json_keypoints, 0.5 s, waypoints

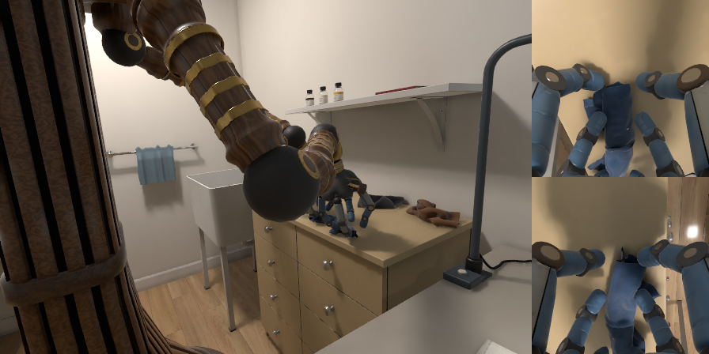R 600 -217 184, 28 -5 -96, -55 81 -20, 59, tips 0 -38 179, 41 0 179, 0 40 179, -40 0 179. L 633 -25 184, 28 -5 -96, 78 59 20, 58, tips 0 39 179, 39 0 179, 0 -39 180, -40 0 179. Base. Camera 0 -781 494, 48 86 -18, 86 -50 -7
{"right": {"points": [566.4, -211.1, 299.0, 621.6, -248.9, 191.8, 577.9, -185.1, 175.9], "thumb": [0.0, -38.3, 179.3], "index": [40.8, -0.1, 179.0], "middle": [0.2, 40.2, 179.4], "ring": [-40.4, 0.0, 178.9]}, "left": {"points": [599.9, -19.2, 298.9, 663.8, -1.7, 191.5, 602.4, -47.9, 176.0], "thumb": [0.0, 38.6, 179.1], "index": [39.1, -0.1, 179.1], "middle": [0.1, -39.4, 179.5], "ring": [-40.3, 0.4, 179.1]}, "base": [0.0, 0.0, 0.000]}

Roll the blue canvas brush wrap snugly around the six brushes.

{"right": {"points": [568.2, -205.8, 323.8, 604.8, -223.9, 209.5, 584.5, -195.2, 204.0], "thumb": [0.0, -18.2, 179.4], "index": [17.7, -0.1, 178.8], "middle": [0.0, 18.5, 179.6], "ring": [-17.9, 0.0, 178.7]}, "left": {"points": [597.4, -25.9, 322.9, 637.6, -19.6, 208.7, 610.0, -40.1, 203.2], "thumb": [0.0, 18.2, 178.7], "index": [18.7, 0.0, 179.0], "middle": [0.1, -17.2, 178.5], "ring": [-20.1, 0.4, 178.7]}}
